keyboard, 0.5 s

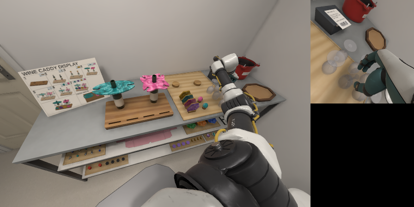R 507 467 628, -1 100 0, 90 1 43, 32, tips 15 22 124, 24 68 125, 6 70 125, -10 41 58, -21 41 53. Base. Head -35 45. Camera 622, 2 74 67, 100 -3 0

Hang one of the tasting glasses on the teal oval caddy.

> a97 r42 w17 q11 x15 ring 0 1 -1 little 0 1 -1
